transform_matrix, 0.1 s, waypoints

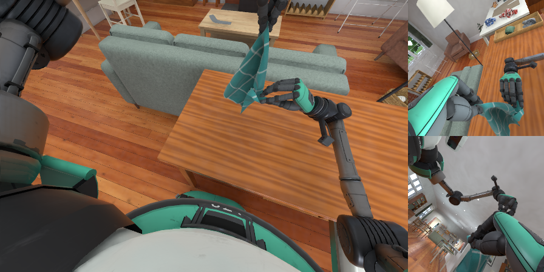R 463 -75 954, 5 95 -32, -13 32 94, 0, tips 12 44 125, 23 48 125, 3 52 127, -13 47 122, -28 49 109. L 522 -19 1122, 0 -8 -100, -50 86 -7, 0, tips 14 -40 125, 21 -51 126, 4 -51 126, -13 -47 121, -27 -49 110. Base. Head 15 54. Camera 123 19 1276, 46 15 -87, 26 -97 -3
right matrix: -0.991 -0.127 0.050 0.463 0.006 0.324 0.946 -0.075 -0.137 0.937 -0.320 0.954; gripper: 0.000; thumb: 0.012 0.044 0.125; index: 0.023 0.048 0.125; middle: 0.003 0.052 0.127; ring: -0.013 0.047 0.122; little: -0.028 0.049 0.109
left matrix: -0.865 -0.502 0.002 0.522 -0.501 0.862 -0.078 -0.019 0.037 -0.069 -0.997 1.122; gripper: 0.000; thumb: 0.014 -0.040 0.125; index: 0.021 -0.051 0.126; middle: 0.004 -0.051 0.126; ring: -0.013 -0.047 0.121; little: -0.027 -0.049 0.110
base: 0.000 0.000 0.000
head: 0.263 0.942

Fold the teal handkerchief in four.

right matrix: -0.948 -0.308 0.084 0.466 -0.055 0.417 0.907 -0.075 -0.314 0.855 -0.413 0.947; thumb: 0.017 0.064 0.117; index: 0.020 0.038 0.120; middle: 0.005 0.043 0.123; ring: -0.013 0.048 0.122; little: -0.028 0.050 0.109
left matrix: -0.858 -0.514 0.006 0.521 -0.512 0.855 -0.081 -0.018 0.036 -0.073 -0.997 1.122; thumb: 0.017 -0.063 0.117; index: 0.020 -0.040 0.122; middle: 0.005 -0.046 0.123; ring: -0.013 -0.048 0.121
base: 0.000 0.000 -0.001
head: 0.249 0.944
